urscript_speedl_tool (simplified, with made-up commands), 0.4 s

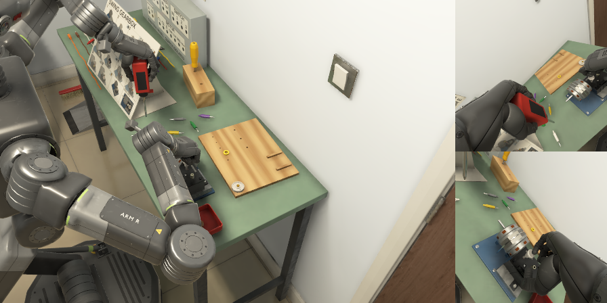R -111 883 785, 1 100 0, 63 -1 78, 18, tips 17 24 106, 17 70 108, 6 44 74, -10 40 66, -21 39 59. L -231 707 967, 0 100 0, -94 0 -33, 35, tips 6 -20 123, 22 -69 125, 5 -71 126, -13 -71 122, -27 -67 109. Base. Camera 992, 2 72 69, 100 -3 0

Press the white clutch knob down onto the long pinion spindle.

right: speedl(in_tool([0.000, -0.002, 0.021, 0.00, 0.00, 0.00]), a=5)
right: rq_move(207)
right: set_thumb([0.000, 0.000, 0.000])
right: set_index([0.000, 0.000, 0.000])
right: set_middle([0.000, 0.000, 0.000])
right: set_ring([0.000, 0.000, 0.000])
right: set_little([0.000, 0.000, 0.000])
left: speedl(in_tool([0.000, 0.000, 0.000, 0.00, 0.00, 0.00]), a=5)
left: rq_move(201)
left: set_thumb([0.000, 0.000, 0.000])
left: set_index([0.000, 0.000, 0.000])
left: set_middle([0.000, 0.000, 0.000])
left: set_ring([0.000, 0.000, 0.000])
left: set_little([0.000, 0.000, 0.000])
set_base([0.000, 0.000, 0.000])
